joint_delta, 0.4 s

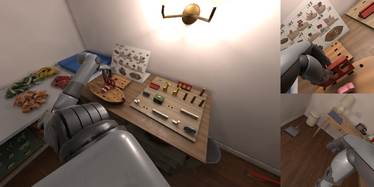R joints 82 120 -67 119 -101 95 -95, 421 -437 341, 0 0 -100, 36 -93 0, 96, tips 17 -13 122, 29 106 123, 6 107 125, -18 107 121. L joints -31 47 53 103 65 -75 -12, 290 703 152, -1 0 -100, -95 -33 1, 5, tips 17 -37 123, 25 -59 125, 6 -59 124, -14 -43 56. Torso joints 657. Base. Head 52 46. Camera 100 63 613, 43 55 -72, 78 -62 0

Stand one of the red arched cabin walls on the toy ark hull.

R500501500500500500500500t500500500 L499491501503502508490495t506465482i498520491m500518490r500500501 B500500500
